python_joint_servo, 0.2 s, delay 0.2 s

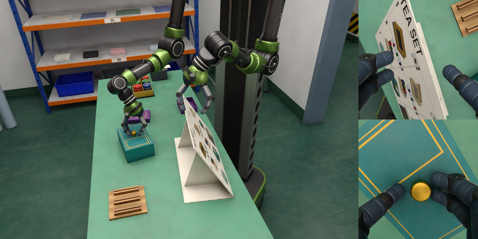R joints 12 10 72 35 -99 50, 523 -241 95, 18 3 -98, 43 -90 5, 29, tips 0 -24 145, 12 23 147, -12 22 147. L joints -12 4 119 25 -85 118, 545 100 335, 36 11 -93, 29 -96 0, 57, tips 0 38 146, 12 -36 146, -12 -36 146. Torso joints 819. Base. Camera 1301 569 867, -69 -48 -54, -55 83 -5
right.servo_j([0.206, 0.182, 1.265, 0.603, -1.727, 0.868])
right.gripper.move(0.029)
right.move_thumb(0.000, -0.024, 0.145)
right.move_index(0.012, 0.023, 0.147)
right.move_middle(-0.012, 0.022, 0.147)
left.servo_j([-0.212, 0.065, 2.081, 0.435, -1.485, 2.052])
left.gripper.move(0.057)
left.move_thumb(0.000, 0.038, 0.146)
left.move_index(0.012, -0.036, 0.146)
left.move_middle(-0.012, -0.036, 0.146)
torso.move(0.819)
base.move(0.000, 0.000, 0.000)

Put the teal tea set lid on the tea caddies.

right.gripper.move(0.015)
right.move_thumb(0.000, -0.016, 0.145)
right.move_index(0.012, 0.013, 0.147)
right.move_middle(-0.012, 0.018, 0.147)
left.move_index(0.012, -0.036, 0.147)
base.move(0.000, 0.000, 0.001)
